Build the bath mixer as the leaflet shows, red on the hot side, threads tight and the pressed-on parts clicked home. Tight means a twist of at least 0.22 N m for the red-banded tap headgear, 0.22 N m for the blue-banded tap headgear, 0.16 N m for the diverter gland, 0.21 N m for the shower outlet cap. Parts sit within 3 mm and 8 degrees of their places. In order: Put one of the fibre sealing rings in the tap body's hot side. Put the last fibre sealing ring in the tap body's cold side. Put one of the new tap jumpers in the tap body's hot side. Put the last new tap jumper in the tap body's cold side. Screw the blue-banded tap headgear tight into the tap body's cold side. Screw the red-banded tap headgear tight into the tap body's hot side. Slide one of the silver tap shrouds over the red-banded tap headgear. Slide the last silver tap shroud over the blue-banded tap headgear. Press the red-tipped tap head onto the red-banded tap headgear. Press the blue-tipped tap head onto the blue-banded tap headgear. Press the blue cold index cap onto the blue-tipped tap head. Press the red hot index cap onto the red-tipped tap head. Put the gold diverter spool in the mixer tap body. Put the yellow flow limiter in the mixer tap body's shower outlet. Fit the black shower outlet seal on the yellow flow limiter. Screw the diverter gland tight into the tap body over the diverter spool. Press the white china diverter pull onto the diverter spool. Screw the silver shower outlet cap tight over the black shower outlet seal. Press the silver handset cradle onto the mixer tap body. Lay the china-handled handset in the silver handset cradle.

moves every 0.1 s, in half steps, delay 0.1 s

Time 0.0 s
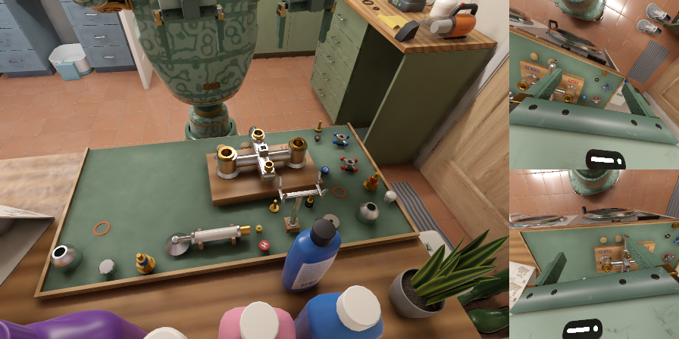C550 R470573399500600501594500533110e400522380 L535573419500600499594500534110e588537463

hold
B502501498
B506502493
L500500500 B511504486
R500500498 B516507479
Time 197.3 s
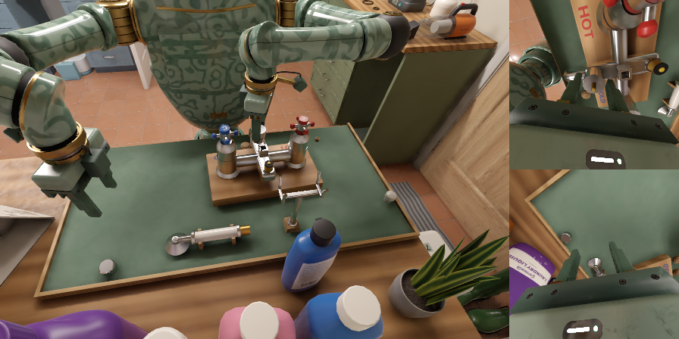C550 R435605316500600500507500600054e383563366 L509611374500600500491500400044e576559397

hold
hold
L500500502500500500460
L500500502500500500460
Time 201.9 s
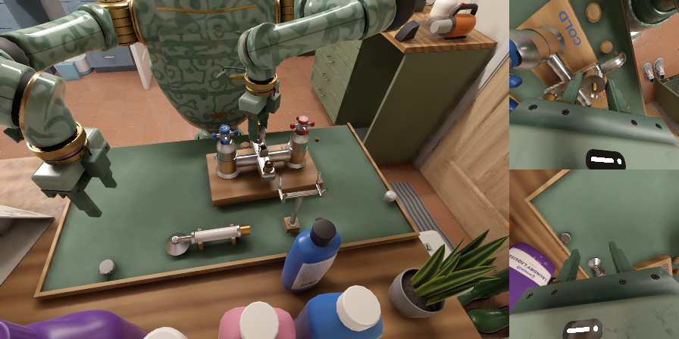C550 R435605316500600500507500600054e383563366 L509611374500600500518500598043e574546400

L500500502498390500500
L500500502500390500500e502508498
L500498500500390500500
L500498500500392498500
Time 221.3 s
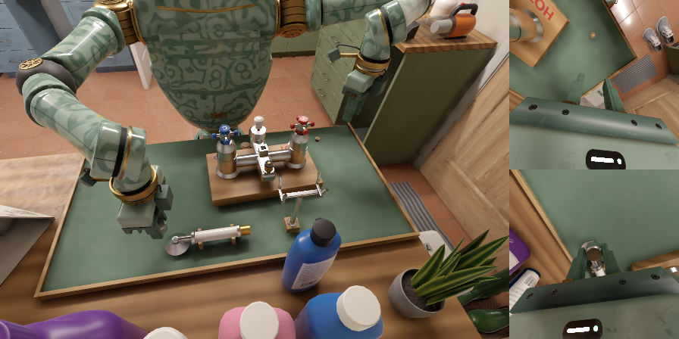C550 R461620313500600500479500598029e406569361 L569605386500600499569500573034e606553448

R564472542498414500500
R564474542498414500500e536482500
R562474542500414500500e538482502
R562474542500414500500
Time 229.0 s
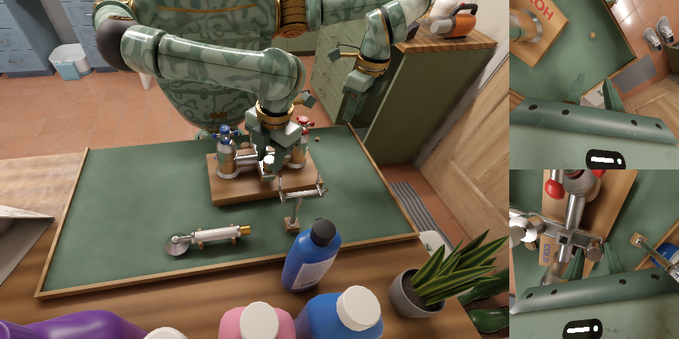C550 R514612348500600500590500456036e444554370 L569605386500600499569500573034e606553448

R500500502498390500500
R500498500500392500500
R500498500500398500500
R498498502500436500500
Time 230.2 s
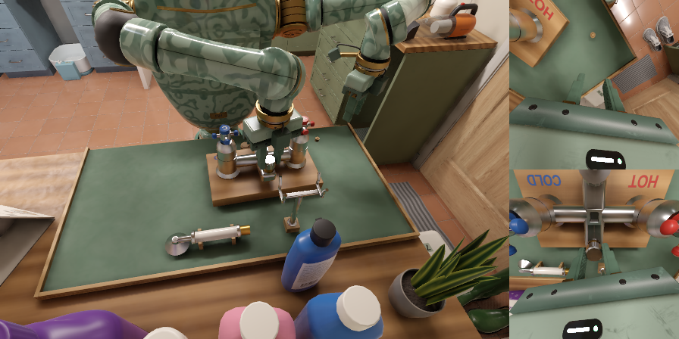C550 R514612348500600500591500542029e444552370 L569605386500600499569500573034e606553448

R500500502500582500500
R500500502500602500500
R500500502502604500500e499516496
R500500502502604500500
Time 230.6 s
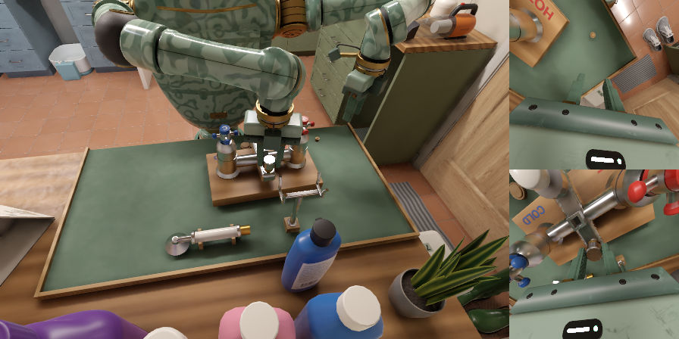C550 R514612348500600500594500465029e444554370 L569605386500600499569500573034e606553448

R500500502500604498500
R500500502500604500500
R500500502500606500500
R500500502500606500500
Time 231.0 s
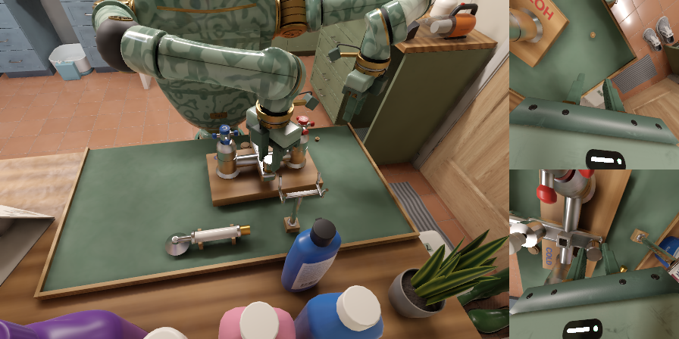C550 R514612348500600500541500409029e444555369 L569605386500600499569500573034e606553448

R500500502502604500500
R500500502500604498500
R500500502500604500500
R500500502502604500500
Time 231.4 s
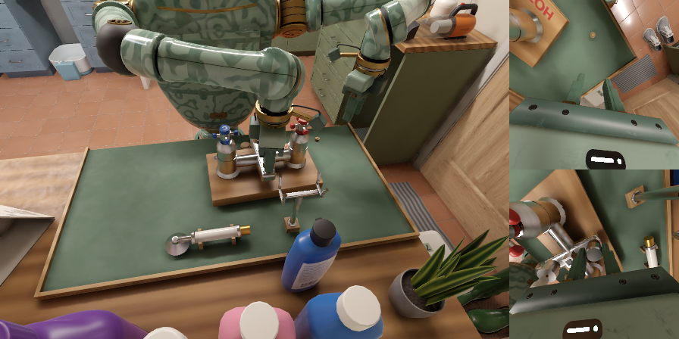C550 R514612348500600500474500403029e444557369 L569605386500600499569500573034e606553448

R500500502502606500500
R500500502502606498500e499518496
R500500500500604498500
R500500500502604500500
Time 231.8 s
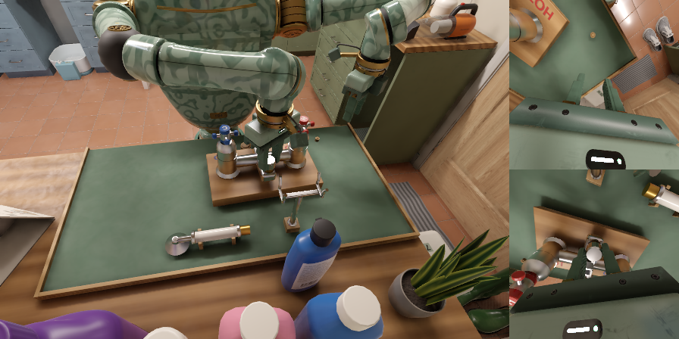C550 R514612348500600500413500450029e444559368 L569605386500600499569500573034e606552448

R500500500502604500500
R500500500500604498500
R500500500500604498500
R500500500500606498500
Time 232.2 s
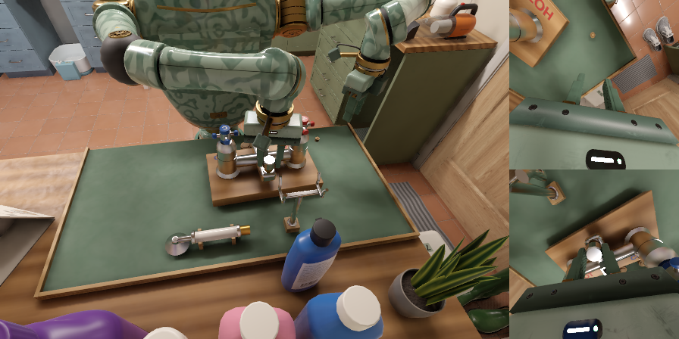C550 R514612348500600500403500526029e444561368 L569605387500600499569500573034e606553448

R500500500500606498500e503520496
R500500500500604498500
R502500500500604498500
R502500500500604498500
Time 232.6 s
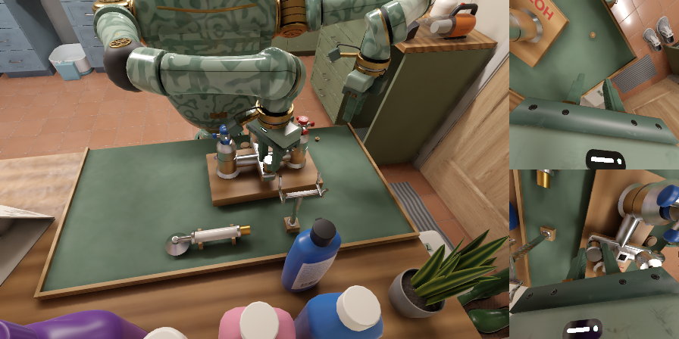C550 R514612348500600500450500587029e444565368 L569605387500600499569500573034e606553448

R502498500500604498500
R500498500500604498500
R500498500500598498500
R500498500500562498500
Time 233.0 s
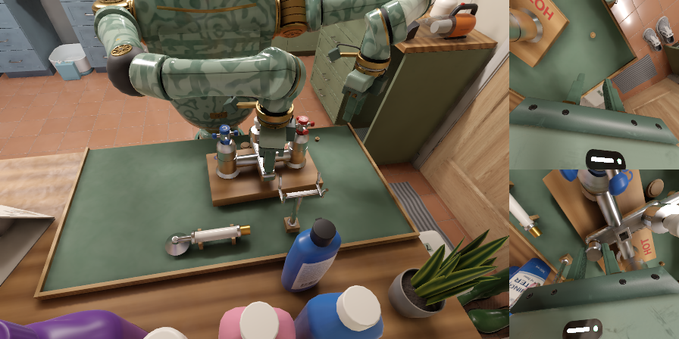C550 R514612348500600500524500597029e445568368 L569605386500600499569500573034e606553448

hold
hold
hold
R502498498500500500510
R502498498500500500508
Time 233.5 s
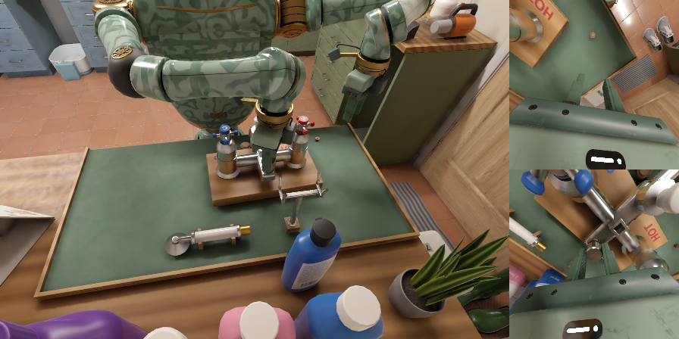C550 R514612348500600500533500594030e445568368 L569605387500600499569500573034e606553448

hold
R500500502
R497500504500476498500
R498500502500434500500
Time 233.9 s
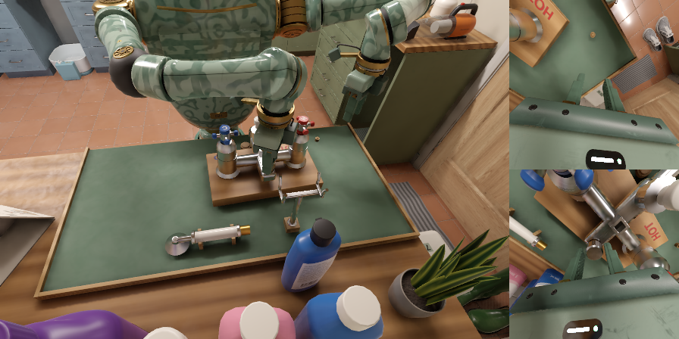C550 R514612348500600500527500596037e445568368 L569605386500600499569500573034e606553448

R500498500500402500500e502490500
R500498502500394500500
R500498502498392500500
R498500502498392500500
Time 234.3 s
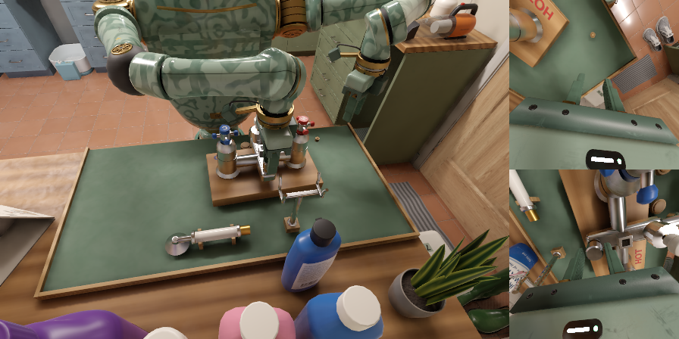C550 R514612348500600500453500588037e444565368 L569605386500600499569500573034e606553448

R500500502498394500500
R500498500498394500500
R500498500500392500500
R498498500500392500500
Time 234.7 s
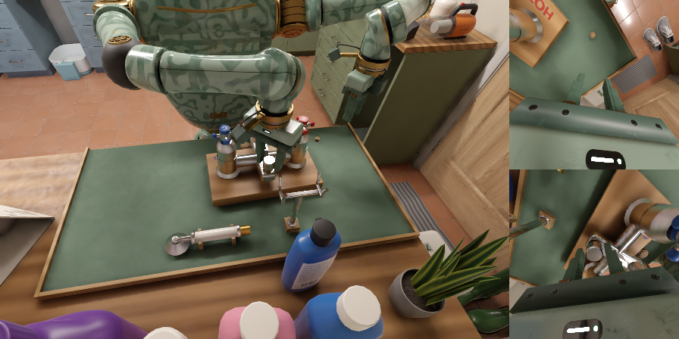C550 R514612348501600500407501537037e444561368 L569605386500600499569500573034e606553448

R500498502498394500500
R500498502498394500500
R500500502500394500500e500494502
R500500502500392500500
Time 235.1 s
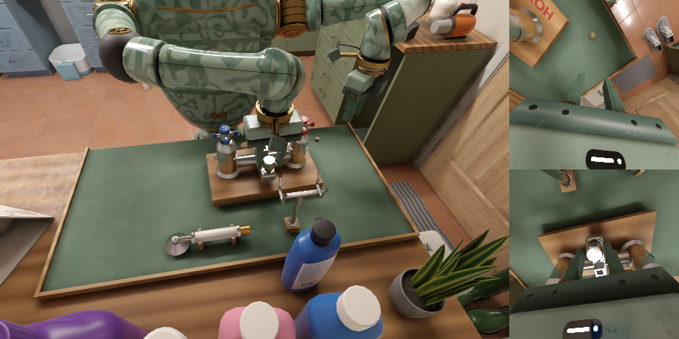C550 R514612348500600500414501450037e444559368 L569605387500600499569500573034e606553448

R500498500498392500500
R500498500498394500500
R498498502500394500500
R498500502500392500500
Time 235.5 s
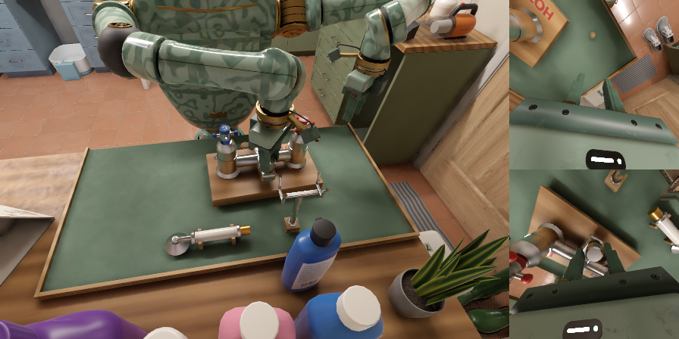C550 R514612348500600500477500403037e444557369 L569605387500600499569500573034e606553448

R500498500498392500500
R500498500498394500500
R500500502500394500500
R500498502500392500500e500500500
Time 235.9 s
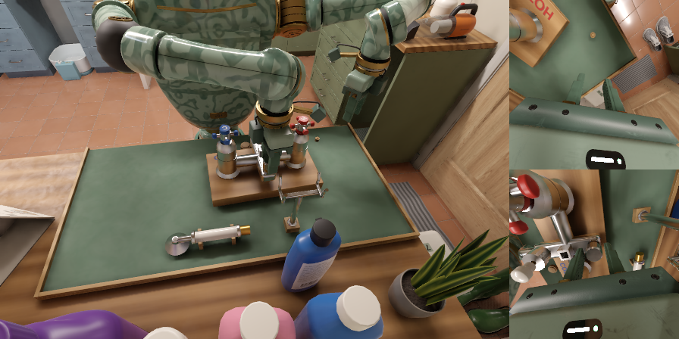C550 R514612348500600500545500411037e444554369 L569605386500600499569500573034e606553448

R500498502500392500500
R498500500500394500500
R500498500500394500500
R500498502498392500500
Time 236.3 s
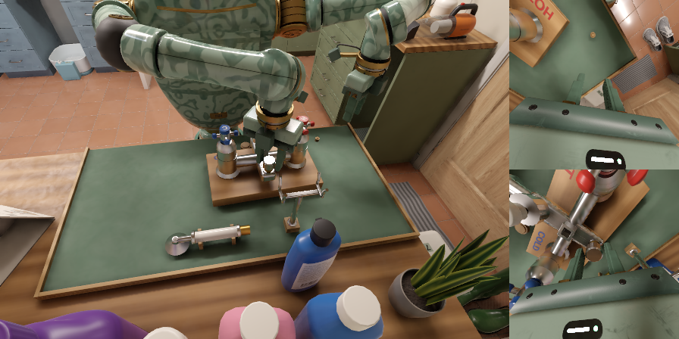C550 R514612348500600500596500471037e444554370 L569605386500600499569500573034e606553448

R500498502498416500500
R498500500500460500500
hold
hold
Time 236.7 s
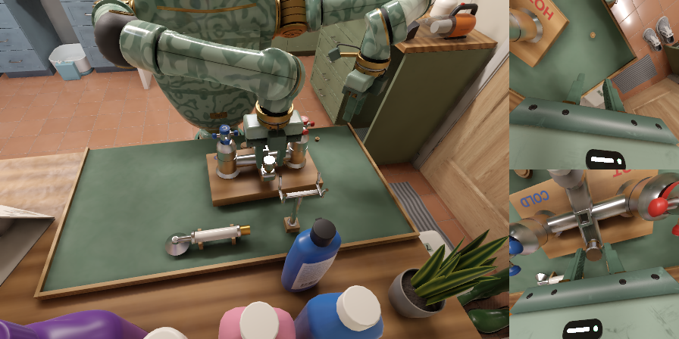C550 R514612348501600500598499519037e444553370 L569605386500600499569500573034e606553448

R500498502500500500463
hold
hold
hold
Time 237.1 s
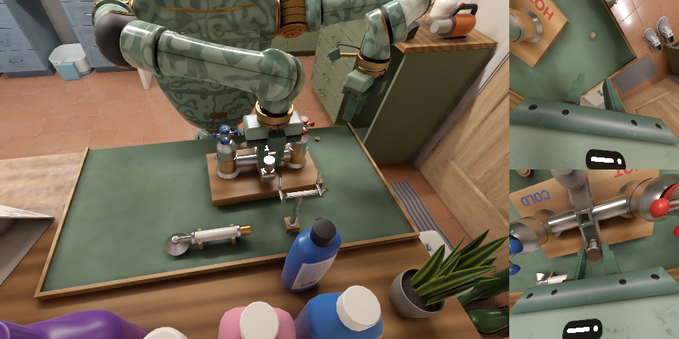C550 R514612348501600500598499519028e444553370 L569605386500600499569500573034e606553448

R500498502500524500500
R500500502500568500500
R500500502500598500500
R500500502500606500500
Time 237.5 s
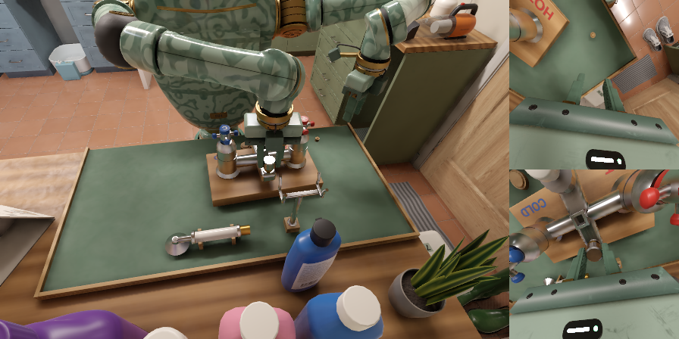C550 R514612348500600500597500476028e444553370 L569605386500600499569500573034e606553448

R500500502502606500500
R500500502502606500500e501516496
R500500502502608500500
R500500502502608500500
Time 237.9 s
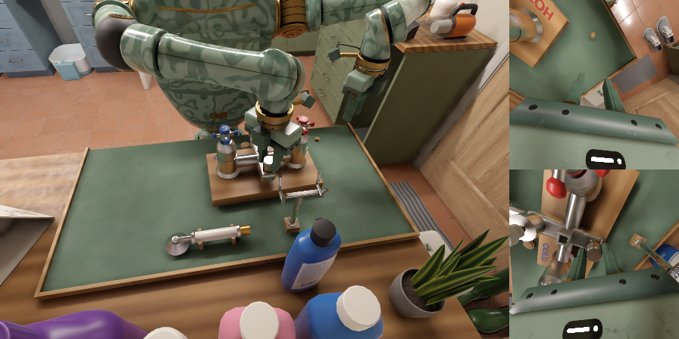C550 R514612348500600500559500419028e444556369 L569605386500600499569500573034e606553448

R500500502502608500500
R500500502502608500500
R500500502502608500500
R500500502502606498500
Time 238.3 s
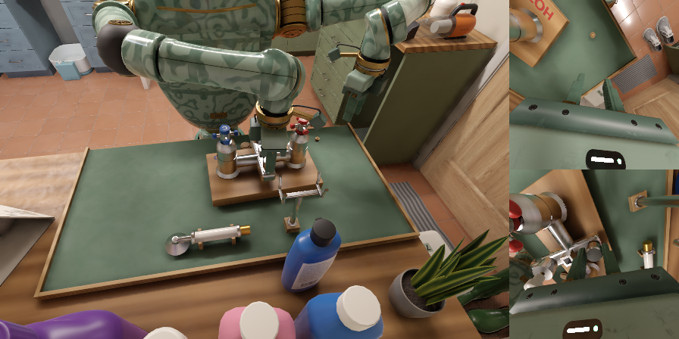C550 R514612348500600500482500402028e444557369 L569605386500600499569500573034e606553448

R500498502502606498500
R500498502502608498500
R500498502502608498500
R500498500502608498500e498516498
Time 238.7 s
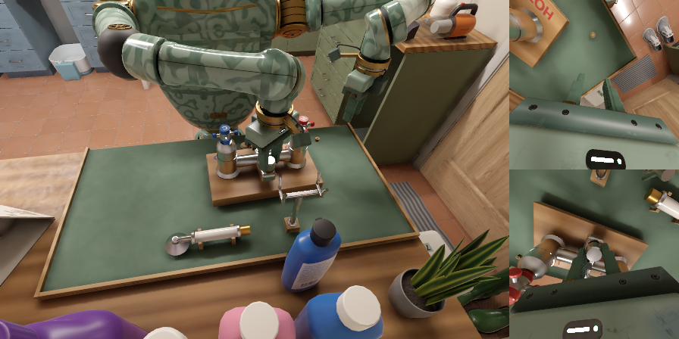C550 R514612348500600499412500453028e444559368 L569605386500600499569500573034e606553448

R500498500502606498500
R500498500502606498500
R500498500500608498500
R500498500500608498500
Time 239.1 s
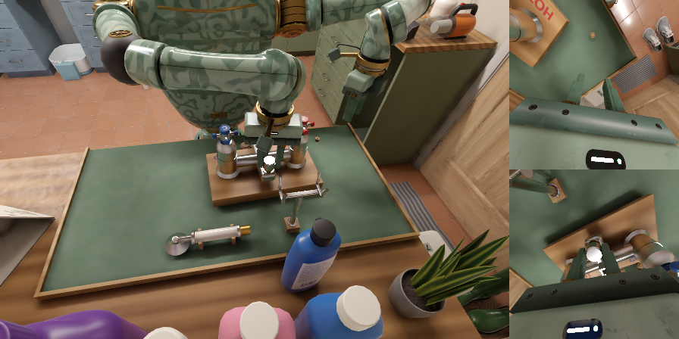C550 R514613348500600500405500531028e444561368 L569605387500600499569500573034e606553448

R500498500500608498500e500520498
R500498500500608498500
R502498500500606498500
R502498500500606498500
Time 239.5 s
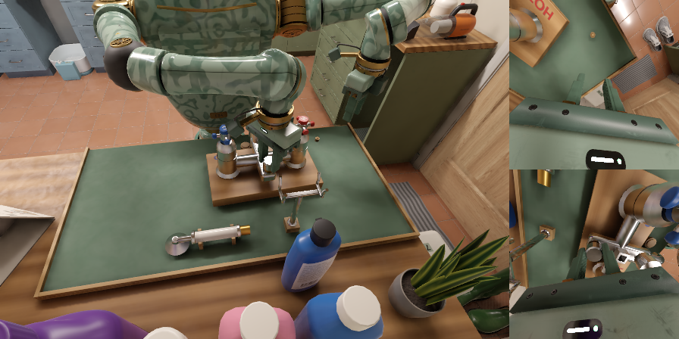C550 R514613348500600500448500586028e444565368 L569605387500600499569500573034e606552448

R502498500500606498500
R500498500500608498500
R500498500500584498500
R500498500500540498500
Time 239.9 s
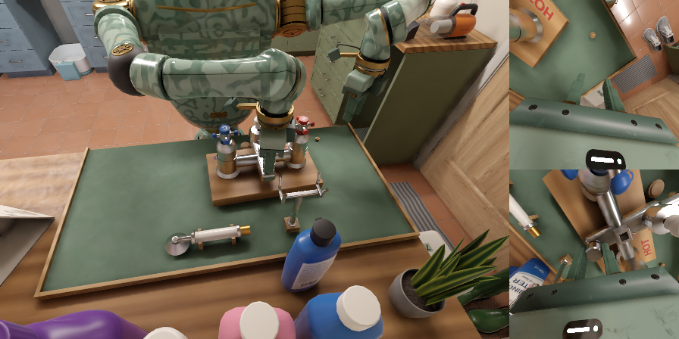C550 R514613348500600500524500597028e445568368 L569605386500600499569500573034e606552448

hold
hold
R500498500500500498510
R500498500500500498508
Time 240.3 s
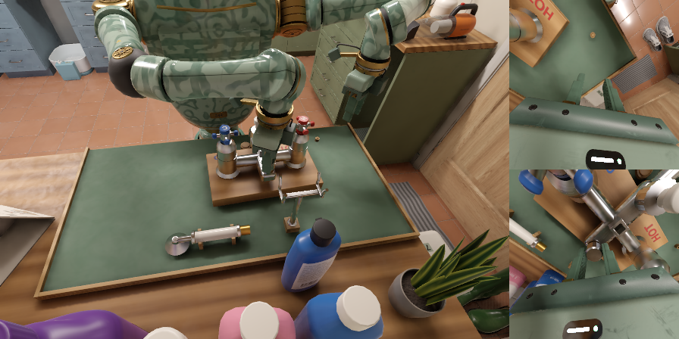C550 R514613348500600500533500594033e445568368 L569605387500600499569500573034e606552448

hold
hold
R500498500500492500500
R500498500498454500500
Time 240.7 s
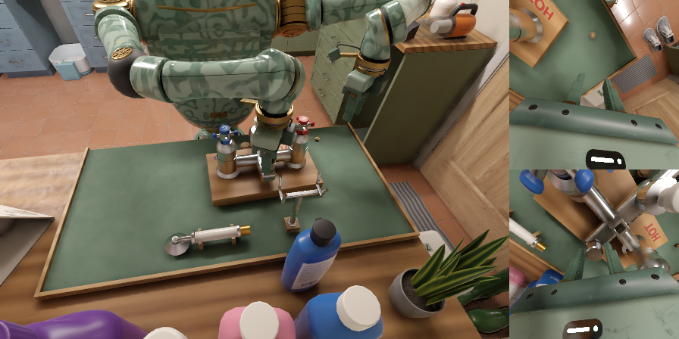C550 R514613348500600501531499595036e444568368 L569605386500600499569500573034e606552448

R500498502498416500500
R500500502500398500500e498490500
R500500502500392500500
R500500502498392502500
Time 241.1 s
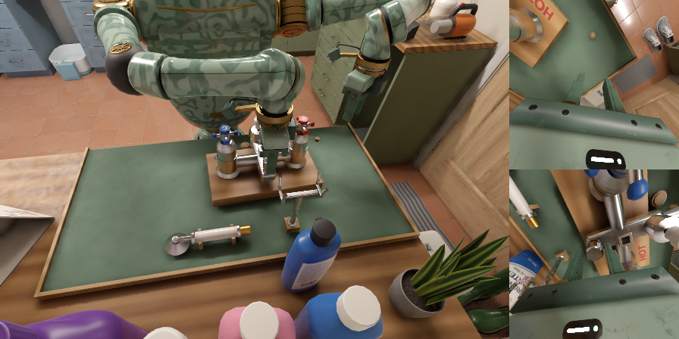C550 R514613348501600501472500596036e444566368 L569605387500600499569500573034e606553448

R500498502498394500500
R500498502500394500500
R498498500500392500500
R500498500498392500500
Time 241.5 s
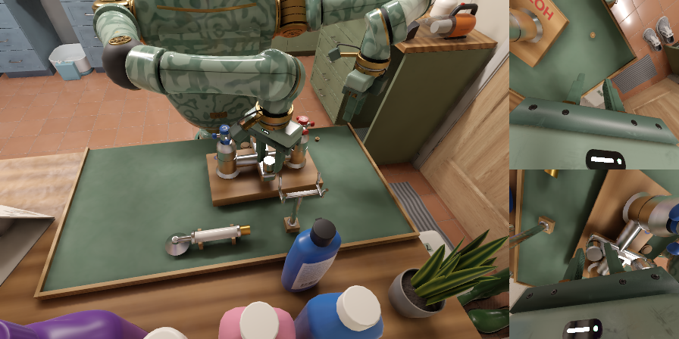C550 R514613348500600501407500537036e444562368 L569605386500600499569500573034e606553448

R500498502498394500500
R500498502500394500500e498494502
R500498500500392500500
R500500500498392500500
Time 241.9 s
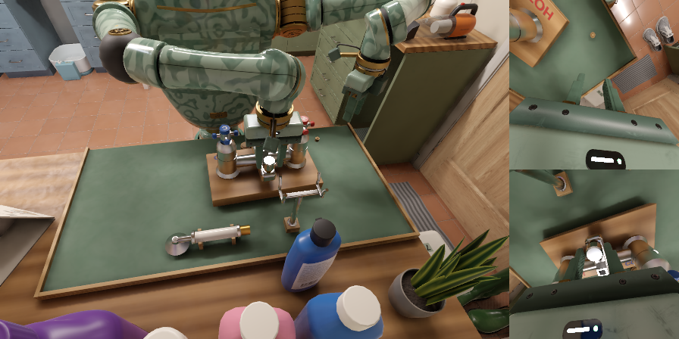C550 R514612348500600501405501468036e444560368 L569605387500600499569500573034e606553448

R500500502498394500500
R498498502500394500500
R498498502500392500500
R500500500498392500500
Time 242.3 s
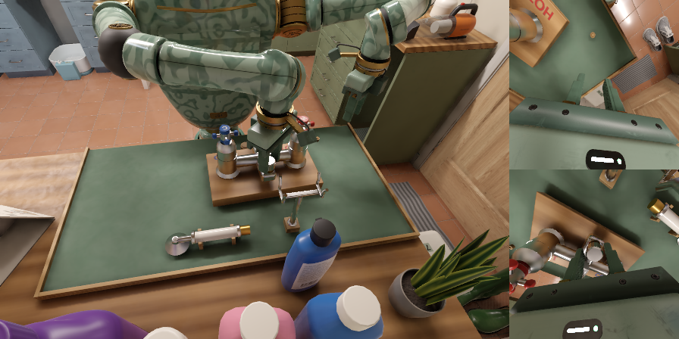C550 R514612348500600500458500409036e444557369 L569605387500600499569500573034e606553448

R500498500498394500500
R500498502500394500500
R500500502500392500500
R500498502500392500500
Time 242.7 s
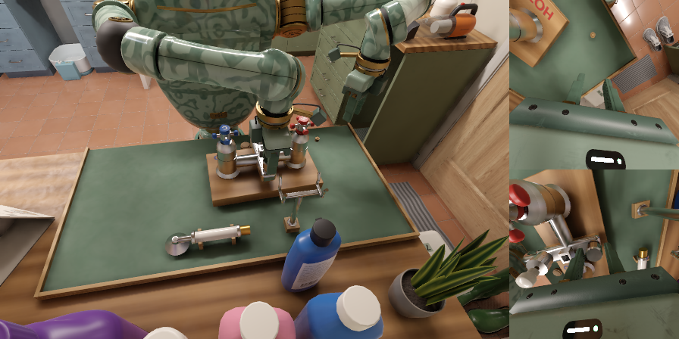C550 R514613348500600500545500411036e444555369 L569605386500600499569500573034e606553448

R500498502500394500500e502500500
R498498500500394500500
R498500500500392500500
R498498500498392500500
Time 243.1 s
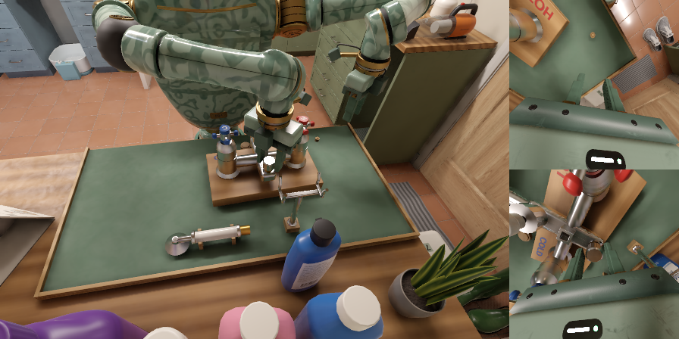C550 R514612348500600500596500471036e444554369 L569605386500600499569500573034e606553448

R500498502500400500500
R500500502500438500500
R500500502500478500500
hold
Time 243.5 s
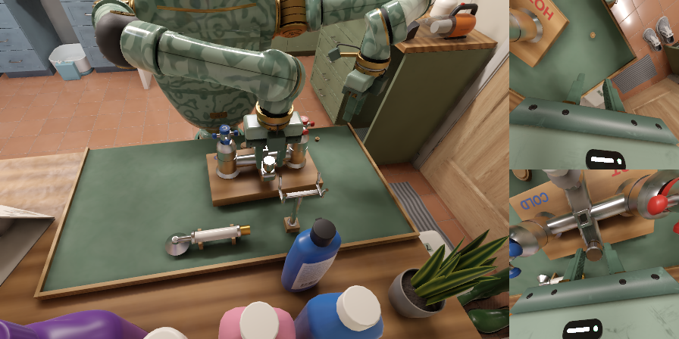C550 R514613348500600500598500519036e444553370 L569605386500600499569500573034e606553448

R500498500500502500463
hold
R500498502500500500500
hold
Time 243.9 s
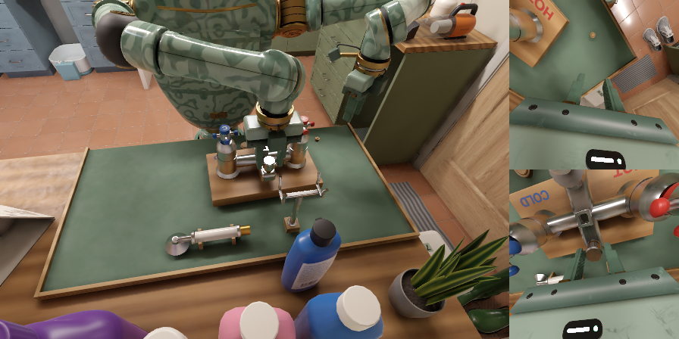C550 R514612348500600500598500518036e444553370 L569605386500600499569500573034e606553448

hold
hold
R500500500500508500500
R500500500500546500500
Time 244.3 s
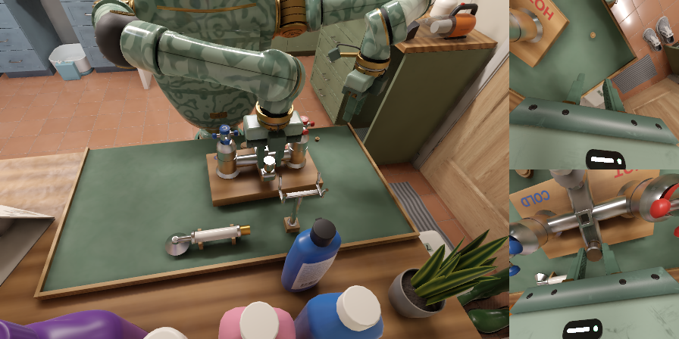C550 R514612348500600500599500516029e444553370 L569605386500600499569500573034e606553448

R500500500500588500500
R500500500500606500500
R500500500500610500500
R500500500500612500500
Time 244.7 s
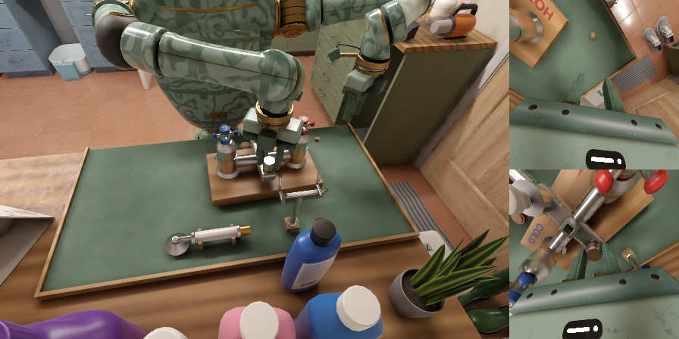C550 R514612348500600500578500438029e444554370 L569605387500600499569500573034e606553448

R500500500500612500500e501516496
R500500500502610500500
R500500500502610498500
R500500500500610500500
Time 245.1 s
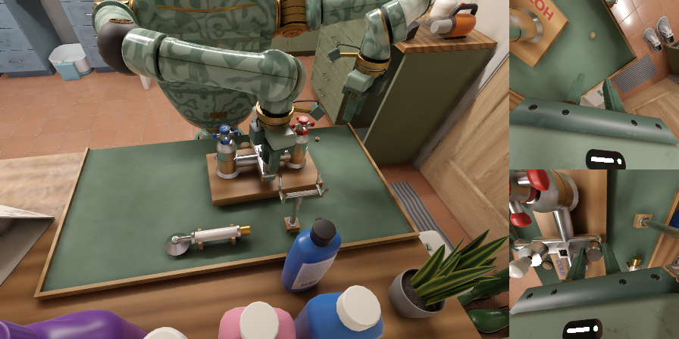C550 R514613348501600500517500402029e444556369 L569605387500600499569500573034e606552448

R500500502500610500500
R500500502502612500500
R500500502502612500500
R500500502500610498500
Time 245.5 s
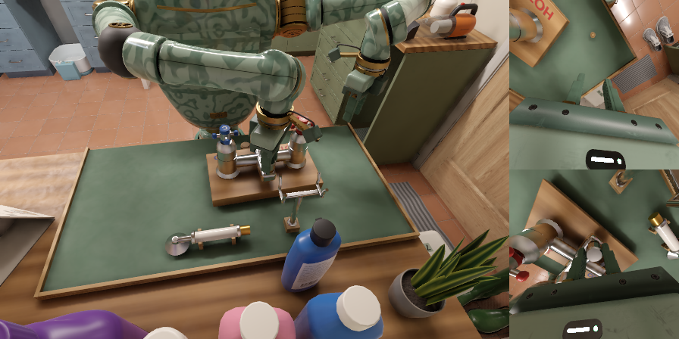C550 R514613348500600500439500421029e444558369 L569605386500600499569500573034e606552448

R500500502500610498500
R500500502502610498500
R500500502502612498500e501520496
R500500502502612498500
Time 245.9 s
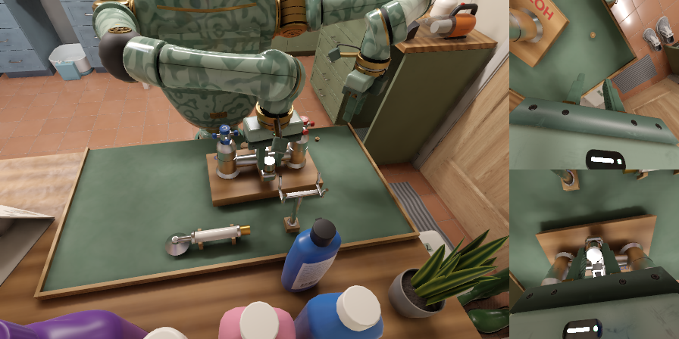C550 R514613348500600500400500503029e444560368 L569605386500600499569500573034e606553448

R500500502502610498500
R500500502500610498500
R502500502500610498500
R502500500500610498500
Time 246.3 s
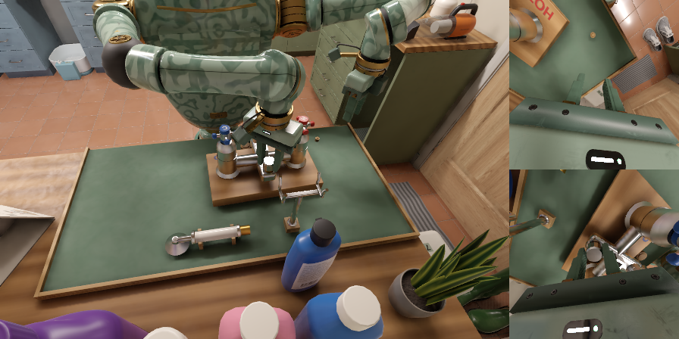C550 R514613348500600500434500575029e444563368 L569605386500600499569500573034e606553448

R502498500500610498500
R502498500500612498500
R502498500500604498500
R502498500500564498500e502516500
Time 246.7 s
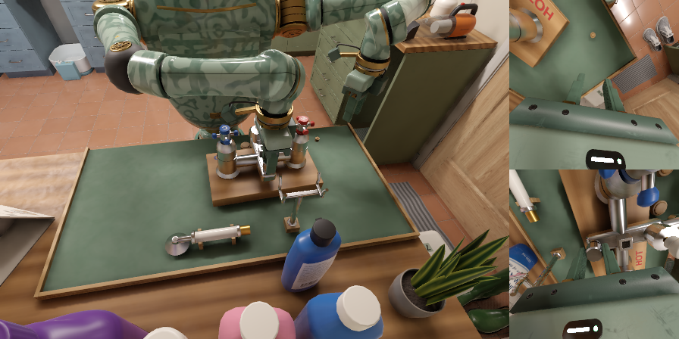C550 R514613348500600500505500600029e444566368 L569605386500600499569500573034e606553448

R502498500500524498500
hold
hold
R502498500500516500500
